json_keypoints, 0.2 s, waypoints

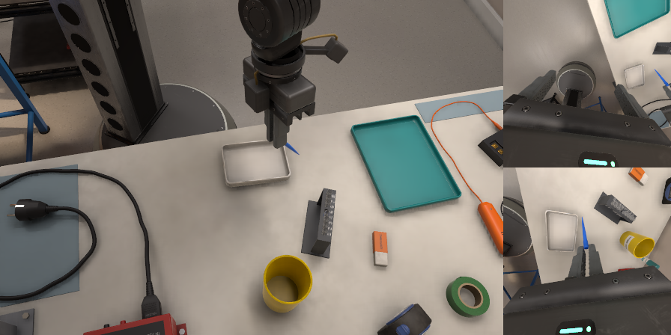R 521 -324 161, 15 -14 -98, 83 -53 20, 8. L 538 -31 279, 0 0 -100, 0 -100 0, 110. Camera 615 -672 661, -18 48 -86, 90 42 5
{"right": {"points": [502.9, -307.4, 278.4, 509.6, -317.0, 158.2, 532.8, -331.8, 163.9]}, "left": {"points": [537.9, -30.7, 398.5, 537.8, -95.7, 278.5, 537.8, 34.3, 278.5]}}

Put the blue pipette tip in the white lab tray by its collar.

{"right": {"points": [472.1, -308.6, 241.7, 480.2, -297.5, 121.7, 498.5, -317.6, 124.2]}, "left": {"points": [537.9, -31.1, 398.7, 537.9, -96.1, 278.7, 537.8, 33.9, 278.7]}}
